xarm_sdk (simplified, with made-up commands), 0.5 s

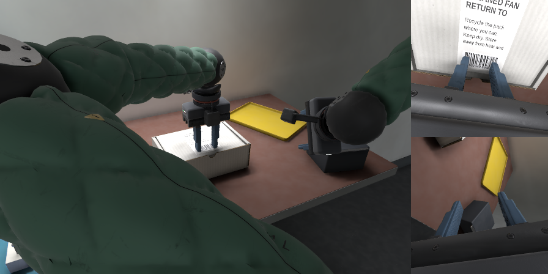R 667 38 984, 77 -27 -57, 54 -19 82, 60. L 818 217 909, 0 0 -100, -3 -100 0, 35. Base. Camera 218 493 1317, 79 -36 -50, -42 -91 0
right.set_servo_cartesian([666.8, 37.5, 983.5, 125.0, -0.2, 70.8])
right.set_gripper_position(465)
left.set_servo_cartesian([818.1, 216.9, 909.1, 179.9, 0.1, -1.7])
left.set_gripper_position(274)
base.move(0.0, 0.0, 0.0)

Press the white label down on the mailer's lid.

right.set_servo_cartesian([667.1, 37.7, 983.3, 125.0, -0.2, 70.8])
left.set_servo_cartesian([823.2, 217.7, 913.9, 179.7, 0.0, -1.7])
base.move(0.0, 0.1, 0.0)
